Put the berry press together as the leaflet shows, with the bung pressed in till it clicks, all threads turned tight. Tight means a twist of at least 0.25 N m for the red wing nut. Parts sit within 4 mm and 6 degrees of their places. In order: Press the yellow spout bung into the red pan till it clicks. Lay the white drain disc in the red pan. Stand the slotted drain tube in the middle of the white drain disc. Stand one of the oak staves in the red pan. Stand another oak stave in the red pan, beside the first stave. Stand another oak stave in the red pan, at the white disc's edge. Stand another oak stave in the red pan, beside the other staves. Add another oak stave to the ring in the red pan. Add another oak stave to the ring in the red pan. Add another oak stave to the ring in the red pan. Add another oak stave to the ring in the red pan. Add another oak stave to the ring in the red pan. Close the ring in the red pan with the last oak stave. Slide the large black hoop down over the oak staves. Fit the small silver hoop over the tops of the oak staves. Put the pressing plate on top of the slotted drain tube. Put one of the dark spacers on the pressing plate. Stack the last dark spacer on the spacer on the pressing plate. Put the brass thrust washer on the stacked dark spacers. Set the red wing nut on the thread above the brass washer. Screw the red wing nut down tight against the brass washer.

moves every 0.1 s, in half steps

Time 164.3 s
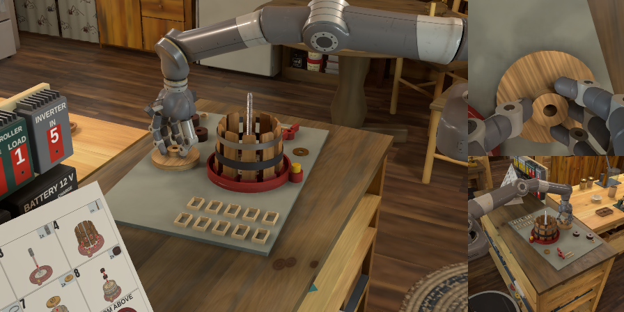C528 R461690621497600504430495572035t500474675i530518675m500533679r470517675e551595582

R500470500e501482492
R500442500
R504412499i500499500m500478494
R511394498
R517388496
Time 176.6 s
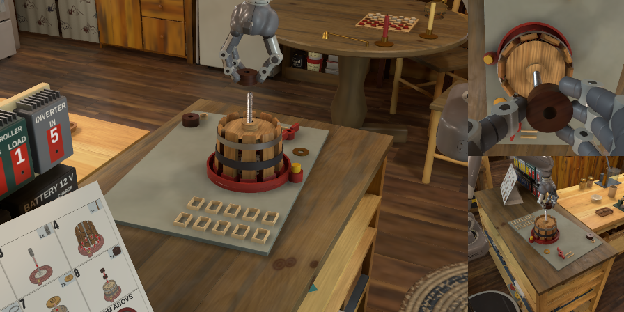C528 R510631608490600502404490527044t500469675i530523676m500536679r470523676e595524565

R516522478
R502526493499500498500
R500512500
hold
hold
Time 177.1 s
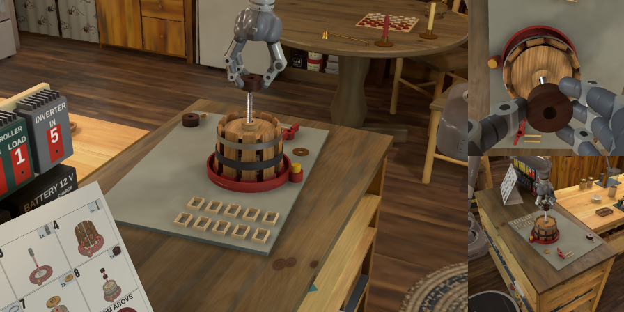C528 R511634606491600502404491527044t500469675i530523676m500536679r470523676e596523564

R497514500
R497522500
R500528500
R500532500
R500544500
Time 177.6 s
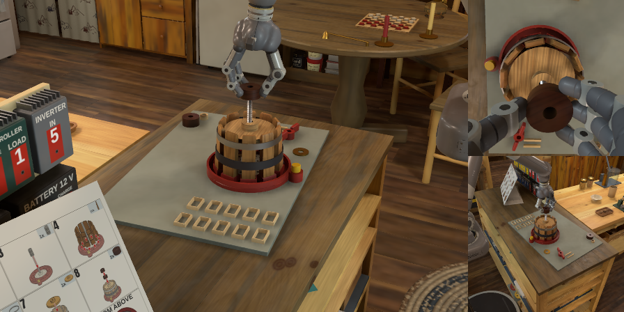C528 R511640606491600502404491527044t500469675i530523676m500536679r470523676e593525564

R500556500m500481496r500498499
R500564500
R500562500
R501548502
R503534500
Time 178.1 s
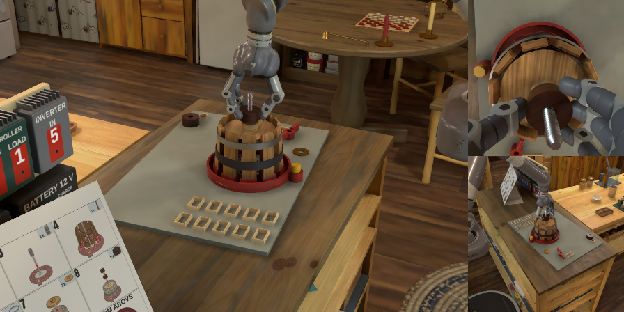C528 R511656606491600502404491527044t500469675i530523676m500536679r470523676e586530565

R502516499
R500506500
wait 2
Rt500506499m500490498r500499500
Rt500499500m500499500r500500501
Rt500499500i500502500m500501500r500502500
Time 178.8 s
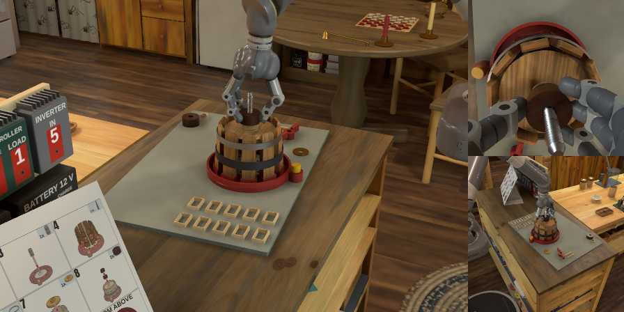C528 R511657606491600502404491527046t500467676i530523676m500537679r470523677e586530565

Rt500497500i500503500m500503500r500503500
Rt500497500i500505500m500504500r500504500
Rt500492500i500512501m500507500r500512501
Rt500488500i500518501m500510499r500517501
Rm500506499r500516501
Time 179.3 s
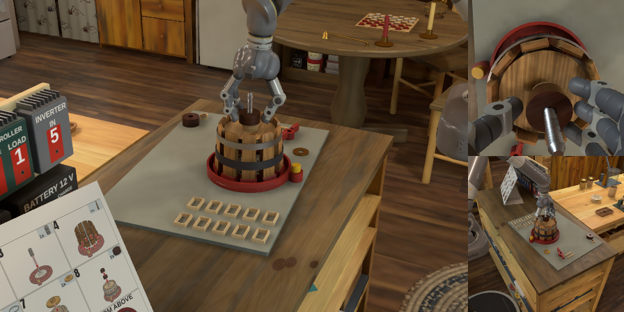C528 R511657606491600502404491527064t500459676i530537677m500546679r470537677e586530565

Ri500510501m500501499
hold
Rm500498500r500502500
Ri500501500
R500486500t500502500i500499500r500499500
R500456500t500506500i500497500m500498500r500497500
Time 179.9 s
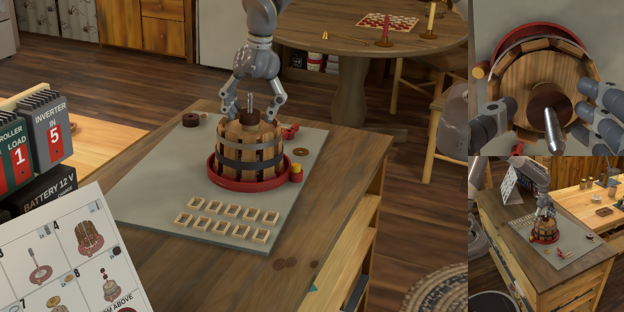C528 R511656606491600502404491527067t500454676i530544678m500545678r470544678e586530565

R489446520504488499500t500502500i500499500m500499500r500499500
R469458553509468498500t500499500m500498500
R453492580510452497500t500498500e466528534
R445524595511444498500
R443542596513442500500
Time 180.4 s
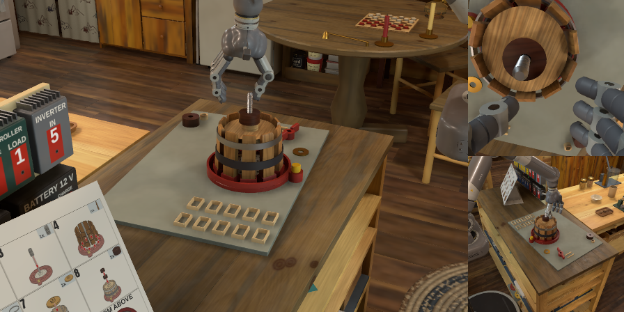C528 R502649622492599506401492494064t500456676i530542678m500543678r470542678e582534572

R443546599514442501500
R441546601514440504500
R443546602514440507500
R444546601512440508500
R443546599512440511500
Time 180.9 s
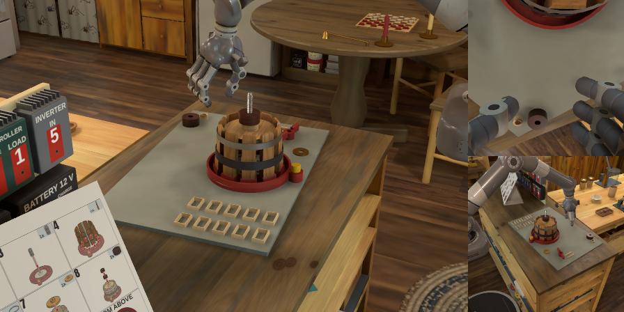C528 R486661649484598511420494440064t500456676i530542678m500543678r470542678e571551593

R443546599510440512500
R444546601510440512500
R449542594509446513500
R456536578506456513500
R463532564505462512500
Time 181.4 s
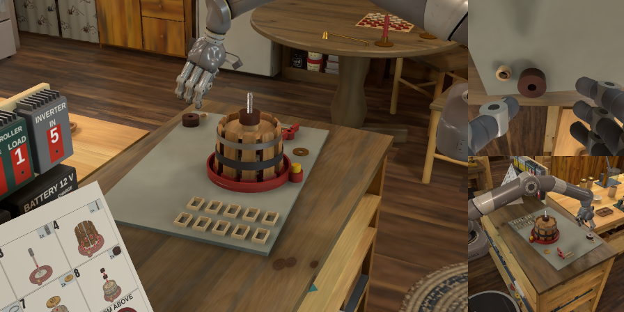C528 R471672675471595507462495408064t500456676i530542678m500543678r470542678e569575617

R474538546504472507500
R485552526502486506500
R491544508
hold
R500504500
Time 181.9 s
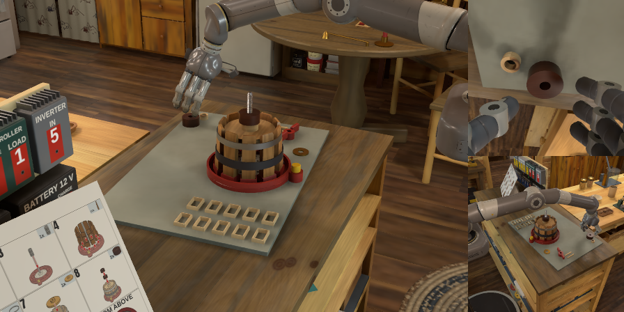C528 R467681681466594504475495403064t500456676i530542678m500543678r470542678e569591623

hold
R500502500500500500500
hold
R500508500
R500532500
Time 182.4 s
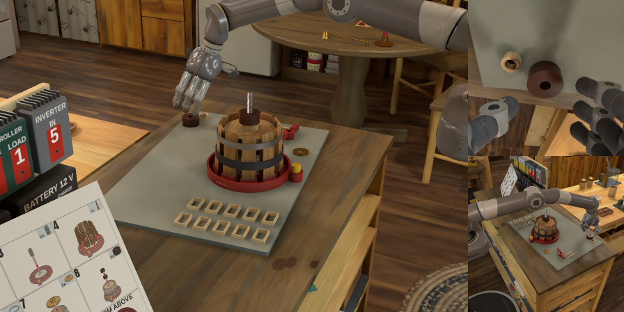C528 R467681681466594504475495403064t500456676i530542678m500543678r470542678e569591623

R497554500500498500500
R497554500
R500540500
R500520500
hold
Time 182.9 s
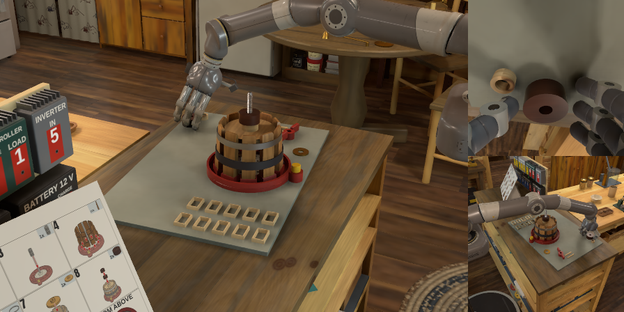C528 R467692681466594504476495403064t500456676i530543678m500543678r470542678e568599624

hold
Rt500505500i500495500m500495500r500495500
Rt500512500i500488500m500488500r500488500
Rm500488500
Rt500512500i500488500m500488500r500488500
Rt500502499i500500499m500498499r500501500
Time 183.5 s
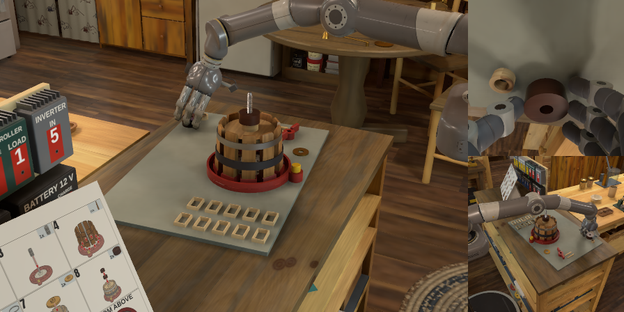C528 R467692681466594504476495403049t500463676i530532678m500536679r470531678e568599624

R500504500t500507498i500501500m500494498r500501500
Rt500512496i500498499m500492497r500499499
Rt500513496i500496499m500490498r500496499
Rt500514497i500493499m500487498r500494499
Rm500485497
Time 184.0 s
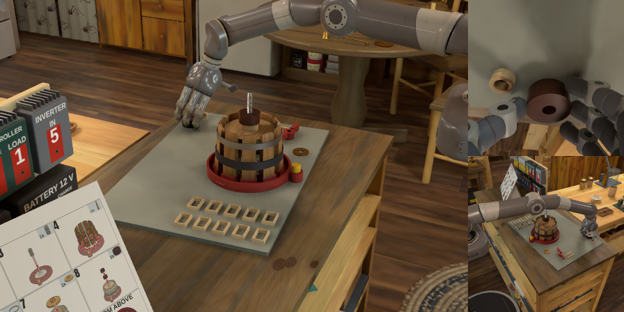C528 R467692681466594504476495403047t500467675i530529677m500538678r470528677e568599624

hold
Rt500512497m500482496r500497499
Ri500497500
R500496500
R502472496
R505448490
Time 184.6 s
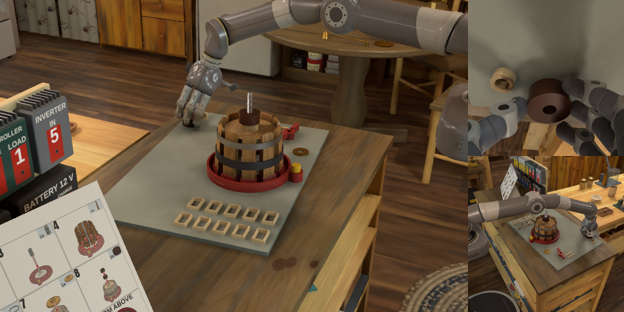C528 R467690681466594504476495403047t500467675i530527677m500538678r470524676e568596624

R515438474
R526444459e513388475
R529442448e518386469
R537432439499500498500e527384464
R542426429e534384457
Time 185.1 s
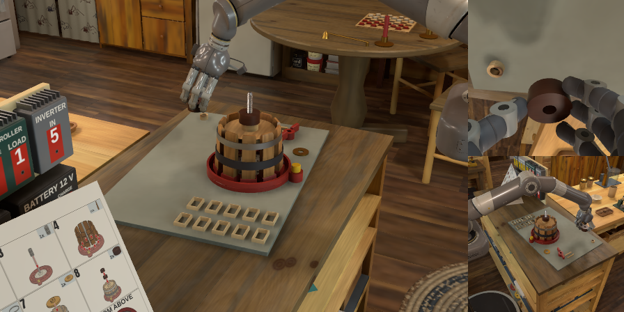C528 R474672669465594504475495403047t500467675i530527677m500538678r470524676e573567617

R544424425e540390452
R545426424e543400449
R545428424497500497500e546408447
R546430421e548416445
R547432420e551422443
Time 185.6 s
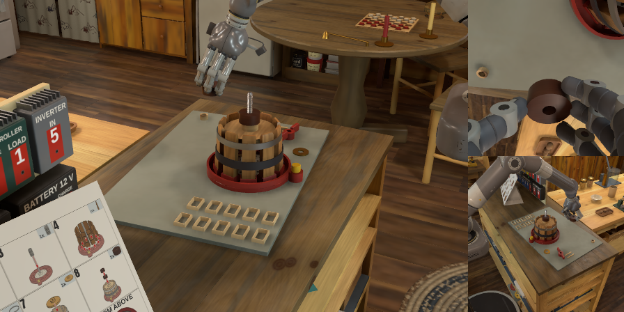C528 R486651648465594504475495403046t500468675i530526677m500537678r470524676e586539603

R549436419e555430442
R549440416e558436442
R551446412497498497500e561442442
R554452409
R554458409497500497500
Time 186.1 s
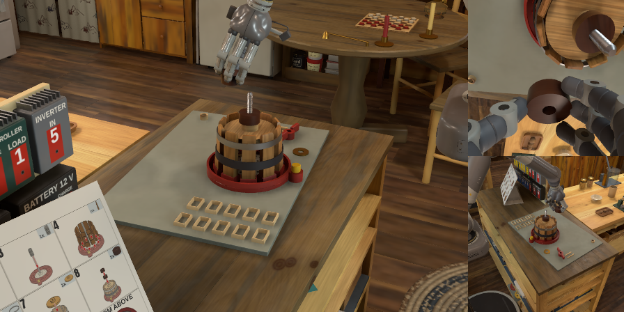C528 R501635624466594503476494403046t500468675i530526677m500537678r470524676e603522587

R552462410
R544476422
R526506451
R510528478
hold
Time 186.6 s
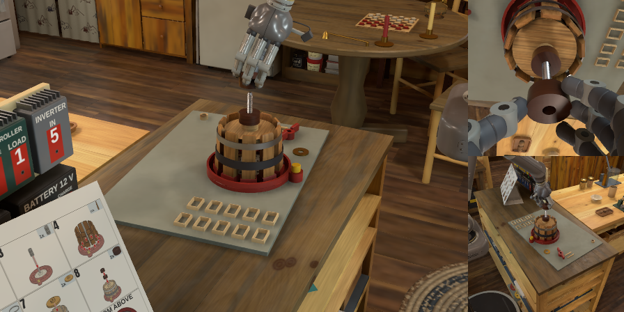C528 R511632607467594503476494403046t500468675i530526677m500537678r470524676e613516579

R500508500
hold
R500502500
R498506501
R501514502499500498500t500512497i500497499m500482496r500499500
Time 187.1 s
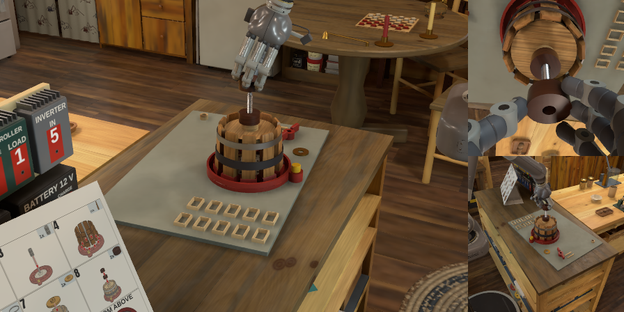C528 R510633607467594502476494403046t500468675i530526677m500537678r470524676e612516579

R504522502
R501530502
R500538500
R500548500
R500552500
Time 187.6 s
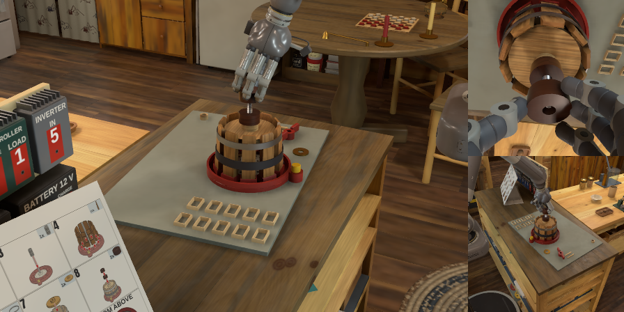C528 R511642608468595502476494403046t500468675i530525677m500537678r470523676e608518581

R503546500
R503532500
R500516500
hold
hold
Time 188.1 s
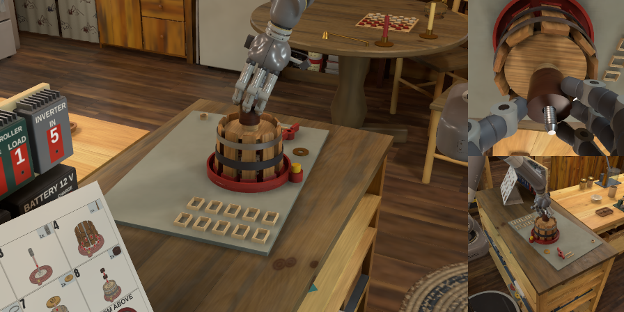C528 R511649608468595502476494403046t500468675i530525677m500537678r470523676e604520583

hold
Rt500511498i500500499m500483497r500502501
Rt500499503i500509503m500495501r500518505
Rt500474508i500548505m500516505r500555505
Rt500451504i500581492m500541503r500585489
Rt500448499i500584478m500547499r500575481
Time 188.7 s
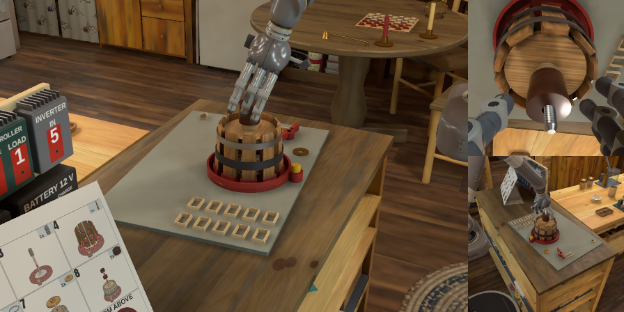C528 R511649608468595502476494403101t500438683i530583680m500562684r470589678e604520583

Rt500462494
Rt500478494m500520495
Rt500492497i500510492r500512490
Rt500495498i500505496m500505498
R500492500t500503498m500496499
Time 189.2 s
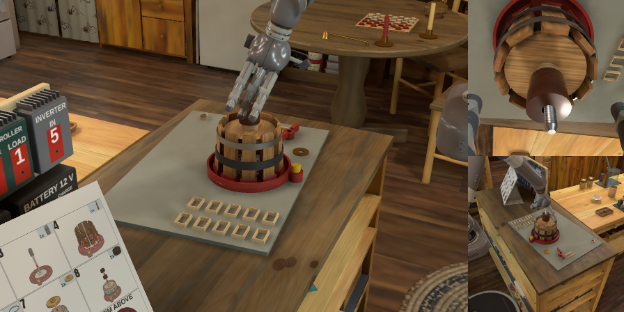C528 R511649608468595502476494403152t500410677i530624657m500590678r470623658e604520583

R501466502t500509498m500488499
R512448508500494497500t500509499
R542460530499482490500t500510499m500489499
R566494552498472483500t500508500m500488500
R575538562497470479500t500507500m500487500
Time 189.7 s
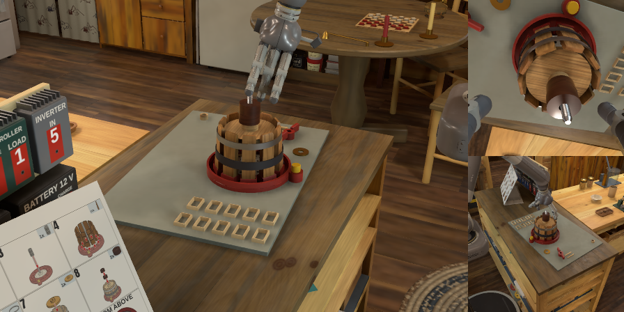C528 R521641615476597497490495401124t500424676i530625657m500571678r470624657e611517584

R575570559499470477500t500506500m500487500
R570588553501470480500t500506499m500488500e467524539
R563596549503474482500t500507499m500487500
R558602543503478485500t500508499m500487500
R551606541504478486500t500509500m500488499
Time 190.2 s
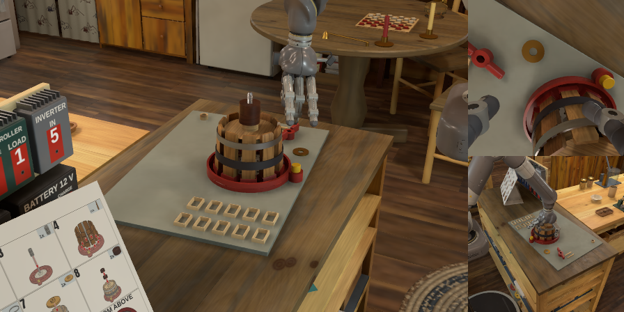C528 R539667629494600494515495401095t500433676i530625657m500552678r470624657e602525597

R548604538505480488500t500509500m500488493
R542596530505484490500t500510500m500488487
R526580517503490495500t500510500m500488484
R509558508t500510500m500496492
R501530502502500499500t500510499m500497494
